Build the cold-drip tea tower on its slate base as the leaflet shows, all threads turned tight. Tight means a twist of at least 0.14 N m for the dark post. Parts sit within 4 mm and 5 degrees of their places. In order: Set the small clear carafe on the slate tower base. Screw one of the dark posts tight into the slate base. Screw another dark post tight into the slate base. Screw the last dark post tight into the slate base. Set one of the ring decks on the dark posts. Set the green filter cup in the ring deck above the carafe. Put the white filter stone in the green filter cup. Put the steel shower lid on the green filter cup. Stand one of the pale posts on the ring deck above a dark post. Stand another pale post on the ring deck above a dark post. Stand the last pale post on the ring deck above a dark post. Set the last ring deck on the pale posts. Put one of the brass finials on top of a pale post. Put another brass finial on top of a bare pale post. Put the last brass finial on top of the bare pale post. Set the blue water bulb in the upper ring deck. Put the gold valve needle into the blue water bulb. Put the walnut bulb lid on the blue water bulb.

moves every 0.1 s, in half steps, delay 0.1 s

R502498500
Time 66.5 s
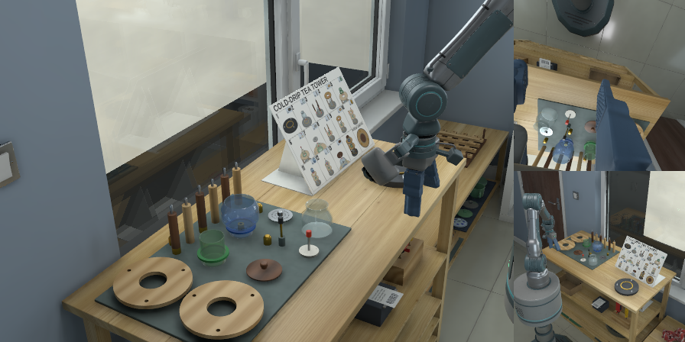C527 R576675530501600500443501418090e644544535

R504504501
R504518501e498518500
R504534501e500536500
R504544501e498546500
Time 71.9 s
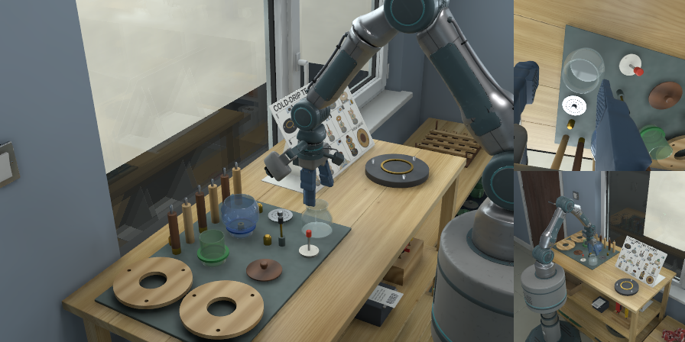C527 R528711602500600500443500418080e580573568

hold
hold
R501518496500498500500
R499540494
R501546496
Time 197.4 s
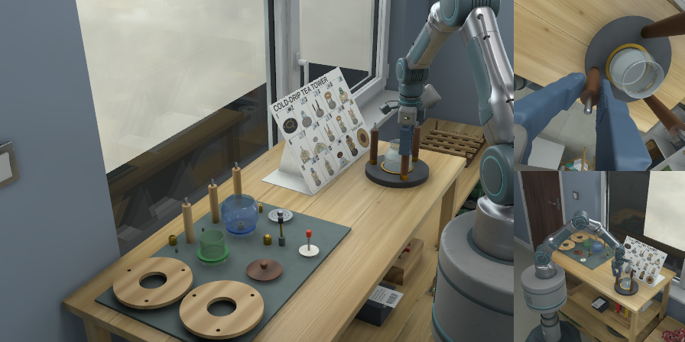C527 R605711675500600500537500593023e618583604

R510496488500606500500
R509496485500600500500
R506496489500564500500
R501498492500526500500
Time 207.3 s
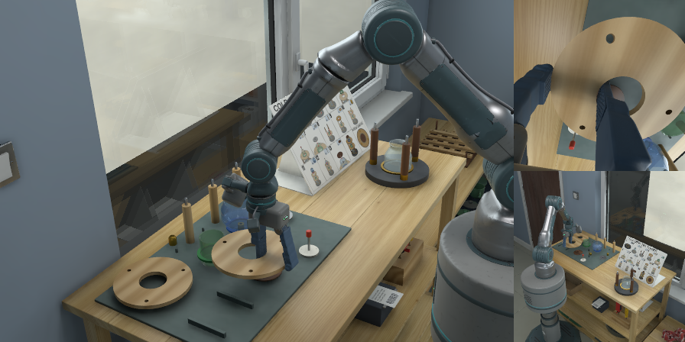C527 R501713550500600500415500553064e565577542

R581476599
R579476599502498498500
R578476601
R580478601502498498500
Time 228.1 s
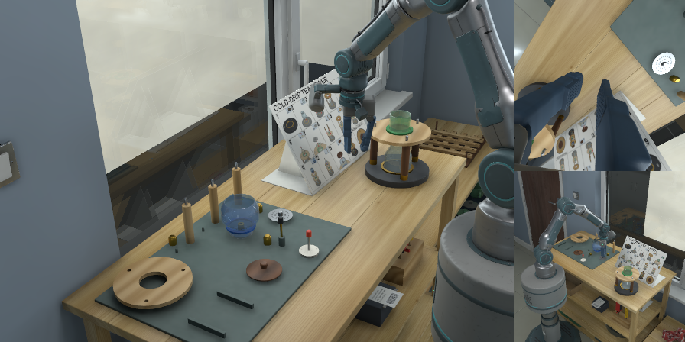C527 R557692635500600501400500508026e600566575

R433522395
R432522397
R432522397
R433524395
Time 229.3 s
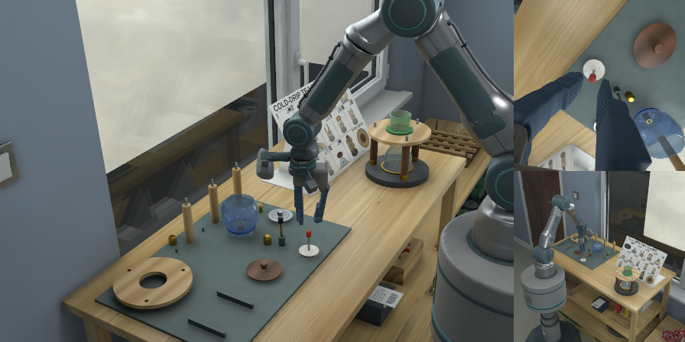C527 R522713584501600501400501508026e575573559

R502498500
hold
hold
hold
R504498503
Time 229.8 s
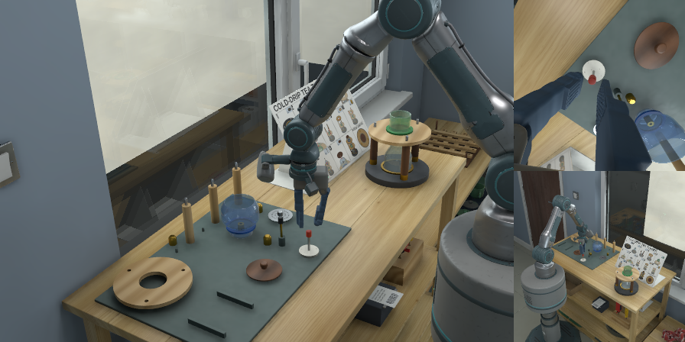C527 R523715584500600500400500508026e574573559

hold
hold
R502498500
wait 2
R504516499
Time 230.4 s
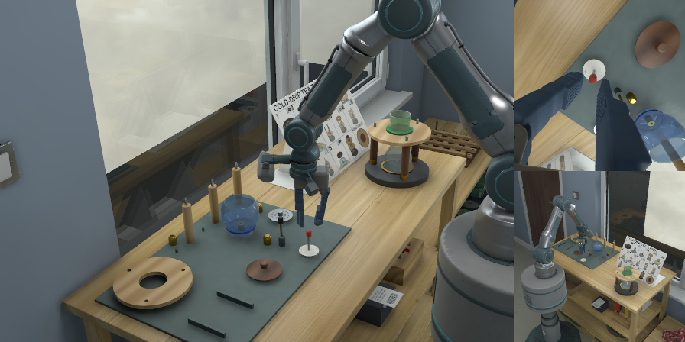C527 R523715584500600500400500508026e575573560

R505536497
R507540497
R506530499
R506516499
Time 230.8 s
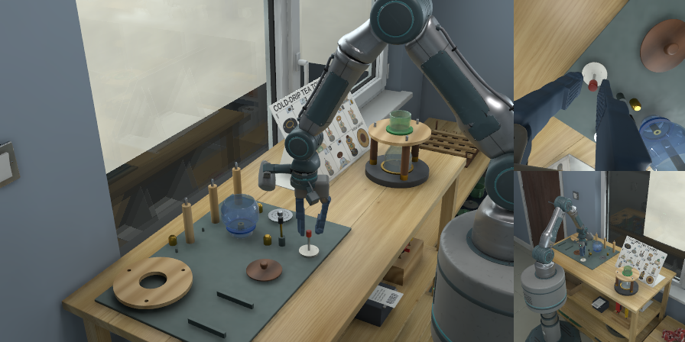C527 R523722584500600500400500508026e571577561

R506506499
hold
hold
R502498500500500500484
hold
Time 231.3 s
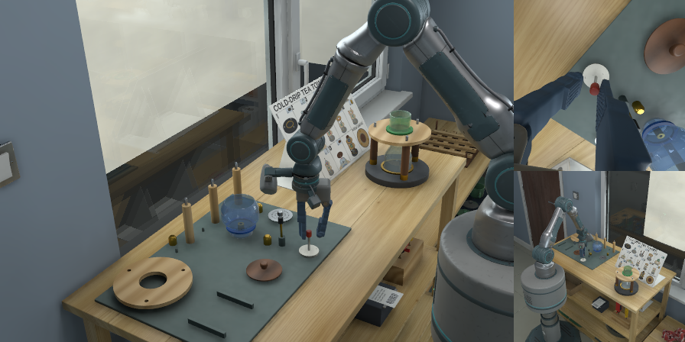C527 R524723584500600500400500508026e570578562

hold
hold
R502498498500500500495
hold
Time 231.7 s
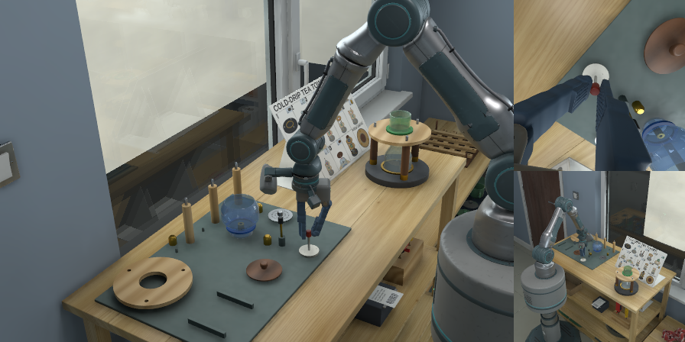C527 R524723584500600500400500508012e570578562

hold
hold
hold
R502476500
R506452503
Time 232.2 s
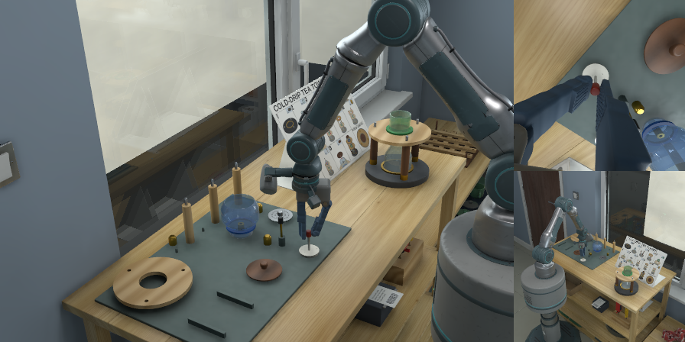C527 R524722584500600500400500508012e571577562

R517432521
R533426542
R549434567
R563448586
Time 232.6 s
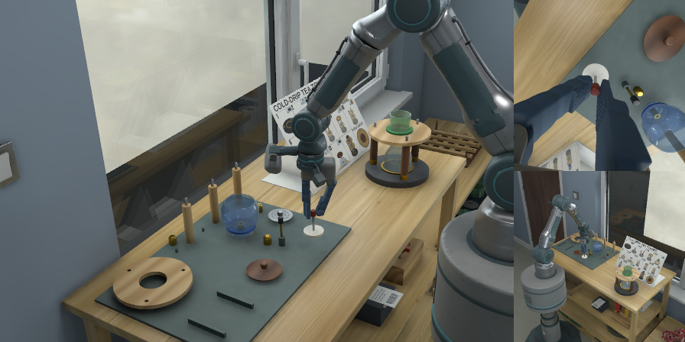C527 R529709590500600500400500508012e579571561

R567454593
R569454593
R569452593
R569452595
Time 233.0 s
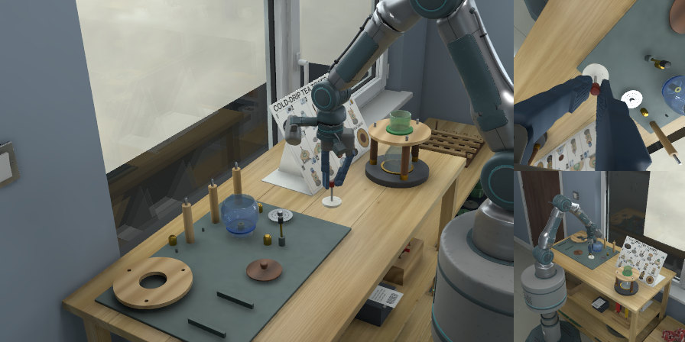C527 R544698612499600499400500508012e594565567

R569454593
R567454593
R567454593
R567454593
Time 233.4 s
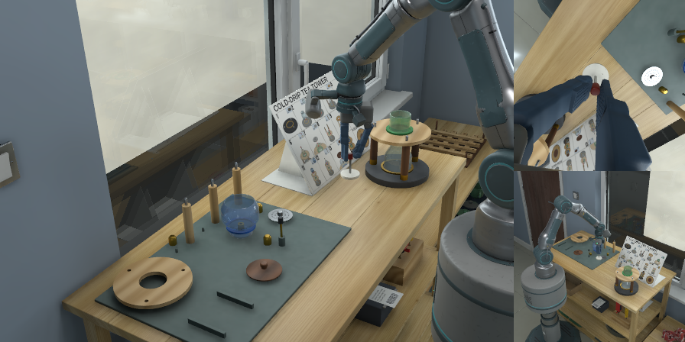C527 R557690629499600499400499508012e601564571

R567454593
R568454591502500498500
R568452591
R568452591
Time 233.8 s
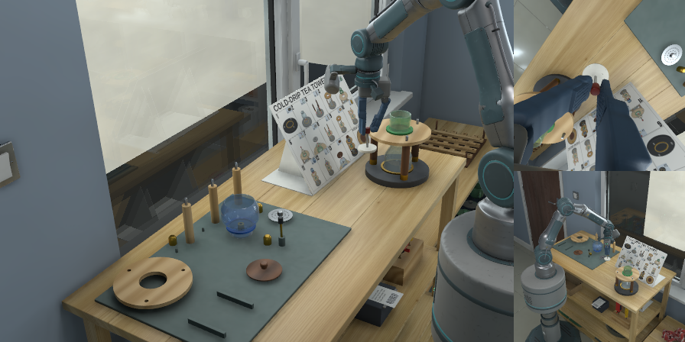C527 R571681649499600499400499508012e607565577

R566452590
R566454588
R566452588
R566454588
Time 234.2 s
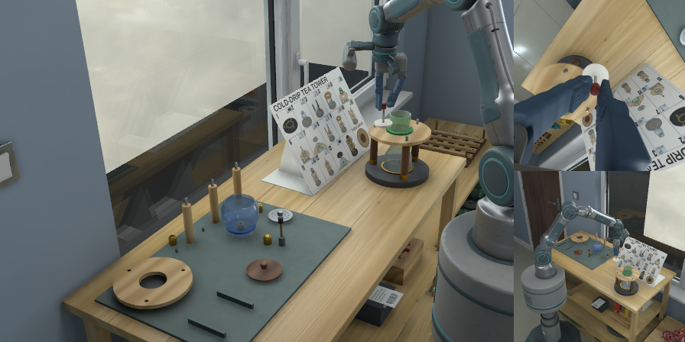C527 R585671669500600499400500508012e613568585

R564456586
R560462579
R548486563
R533514542
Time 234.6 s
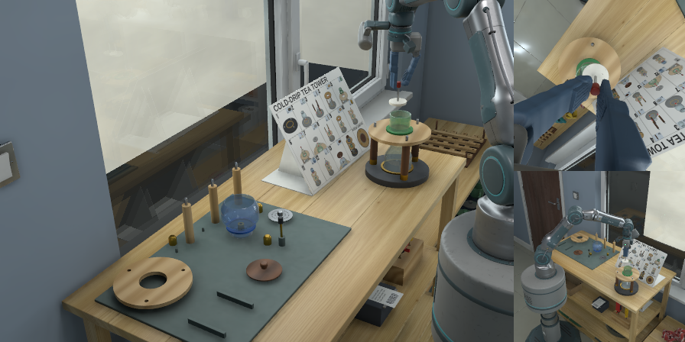C527 R598663688499600499400499508012e617575596

R515534519502500498500
R505538505
R500524498
hold
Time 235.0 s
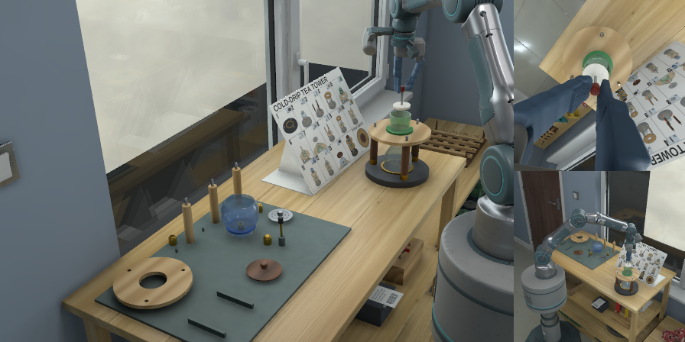C527 R602671692500600500400500508012e618580602

hold
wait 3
R499496494
hold
hold
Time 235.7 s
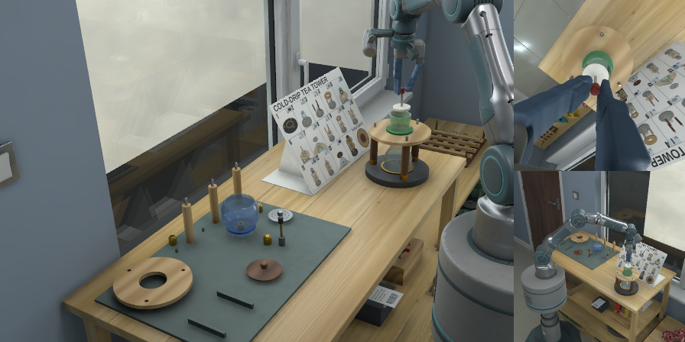C527 R601671692500600500400500508012e618580601

hold
R499510496
R497520493
R497524493
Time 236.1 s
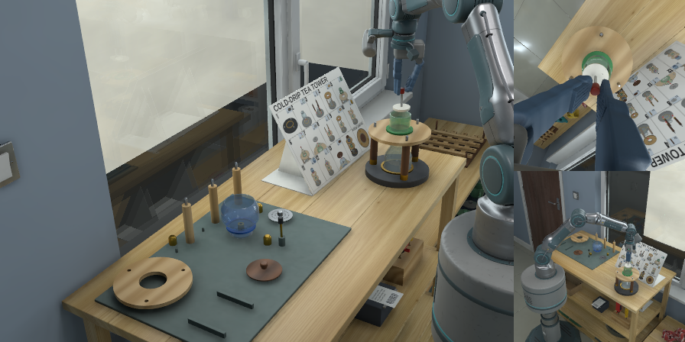C527 R601671692500600500400500508012e618580601

R501520496
R502524498
R502530498
R500536498
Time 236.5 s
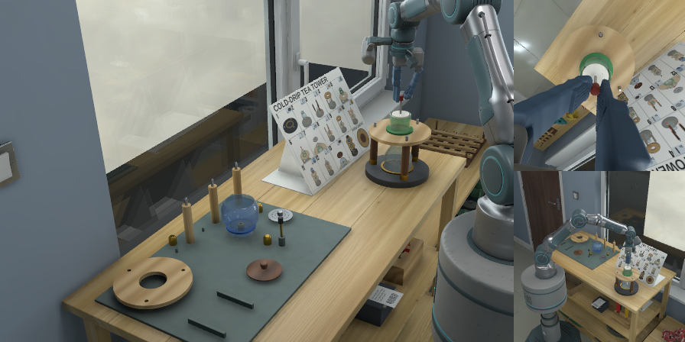C527 R601678692500600500400500508012e617581603

R501538496
R501538496
R503536496
R502532498
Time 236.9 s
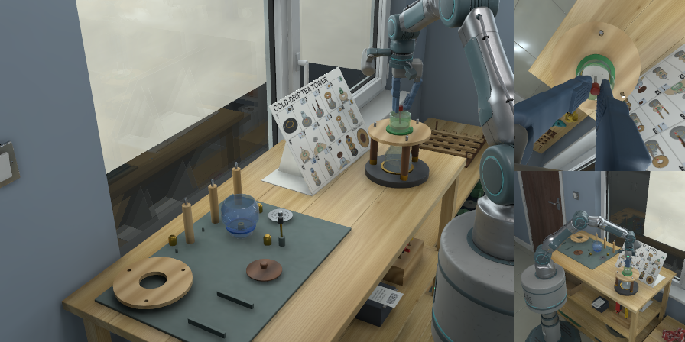C527 R601687692500600500400500508012e617584606

R500524498
R500512498
R501502496
hold
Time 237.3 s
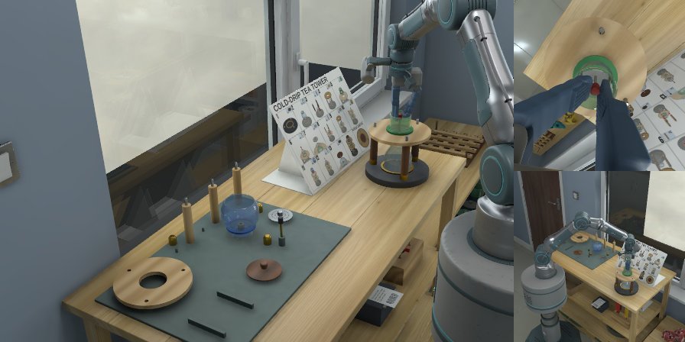C527 R601692692500600500400500508012e617585607

hold
R500496498500500500510
R500496498500500500503
hold
hold
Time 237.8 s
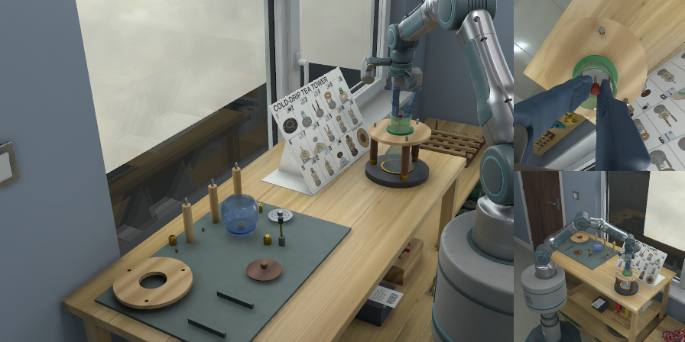C527 R601692692500600500400500508012e617585607

R501496496
hold
hold
R501472496
R499446496
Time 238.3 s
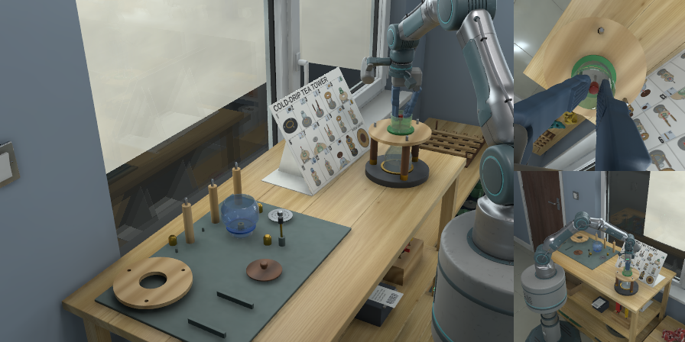C527 R601691692500600500400500508015e617585607

R488426488
R471428477500498502508
R444460460501494504500
R420500444501490508500
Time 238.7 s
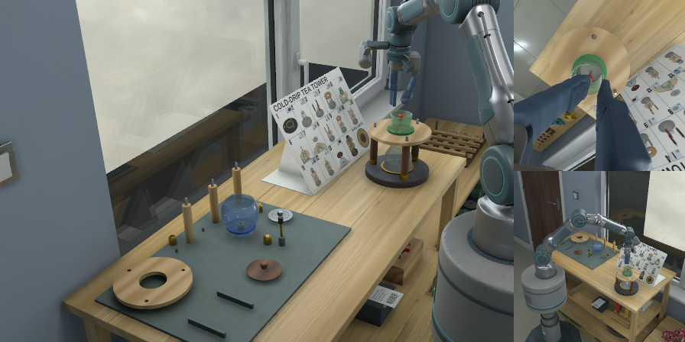C527 R595677687499600501400499506017e615579600

R404528433500488510500
R400536430500488512500
R399542428500488512500
R399542428498488512500
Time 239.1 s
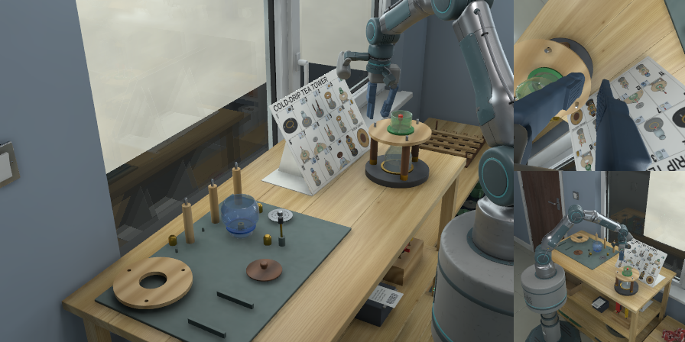C527 R574685673491600500400491497023e608575594

R399542428498488512500
R398542430498488512500
R399542428500488514500
R399542428500486514500
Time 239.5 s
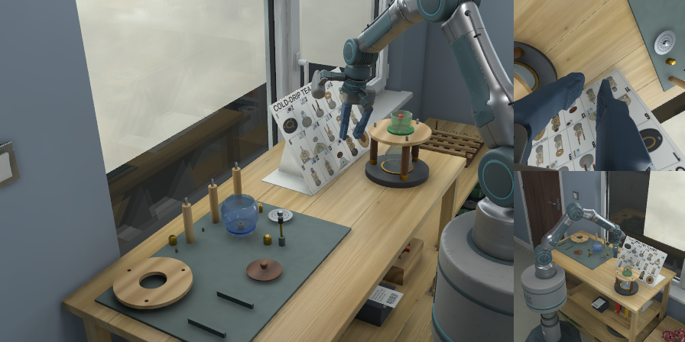C527 R552695658483599498402483489023e600576590

R399540428498486512500
R397542428496488511500
R397542428498488514500
R399542428498488514500
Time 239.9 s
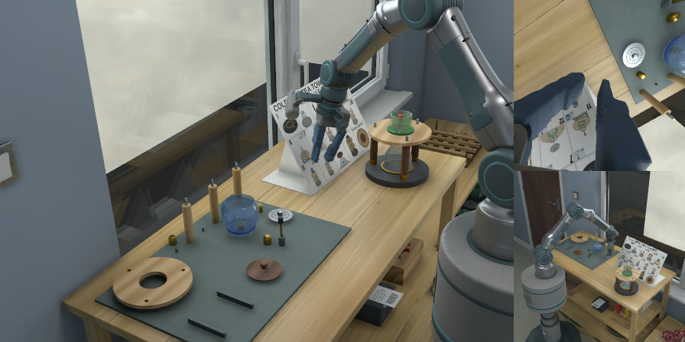C527 R530704643476597495405475480023e589579588

R399540428498488512500
R400542430496488511500
R415552441496490511500
R437562455498492510500
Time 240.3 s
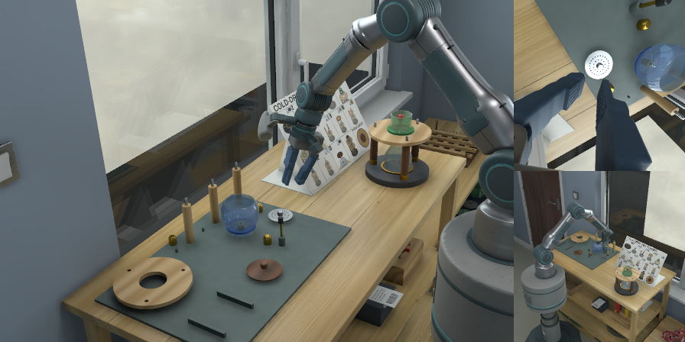C527 R510714629469595491409468473023e578586587

R466560476
R489550492
R500528498
hold
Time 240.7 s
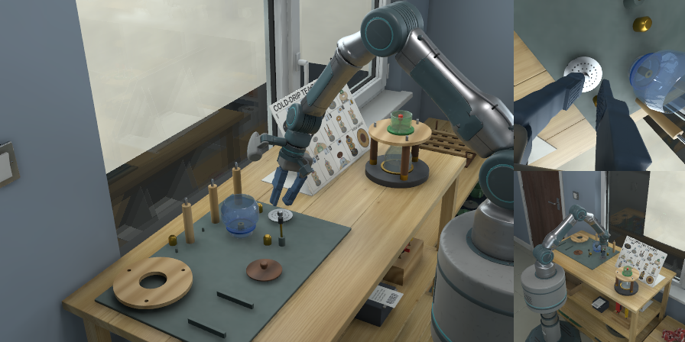C527 R505725626468594490410466471023e572592589

hold
hold
R500498500
R500508500
R502524500
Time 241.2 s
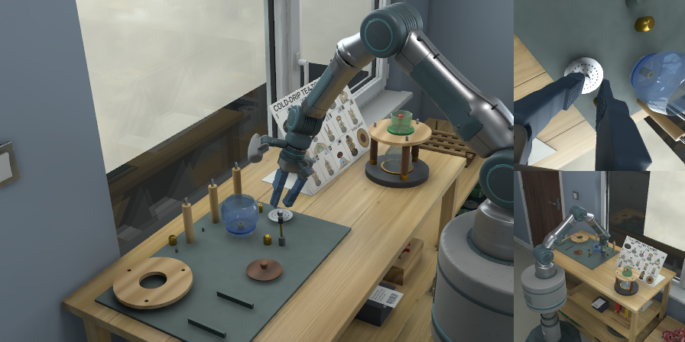C527 R505725626467594490411466471023e572592589

R504532501
R504530501
R504522501500500500494
R504514499
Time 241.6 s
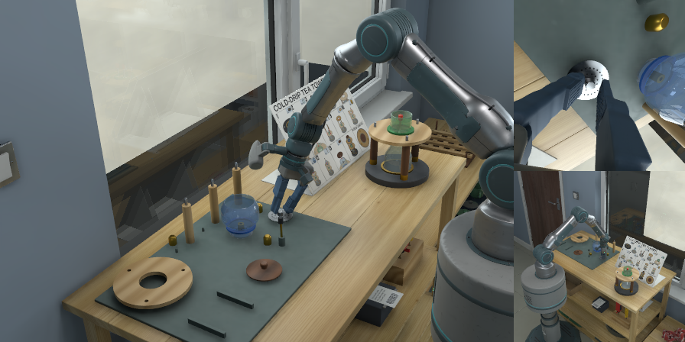C527 R505731627467594490410466471023e570596591

R504506499
R502506498
R500506498500500500488
hold
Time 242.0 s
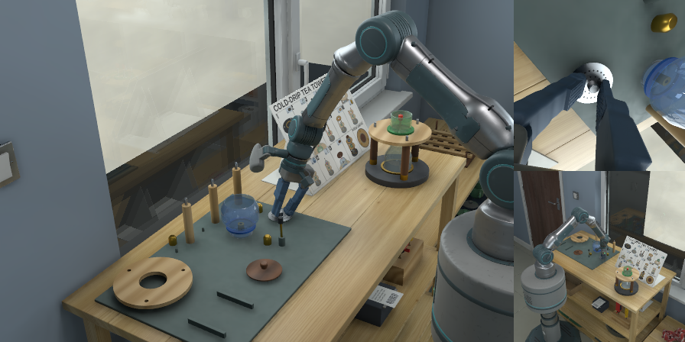C527 R506733627468594490410466471021e570597592

hold
R500502498500500502494
hold
hold
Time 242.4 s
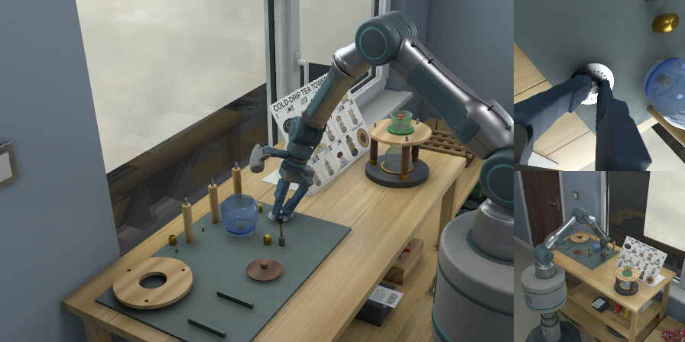C527 R506734627467594490411466471013e570598593

R498500498500500500504
hold
hold
hold
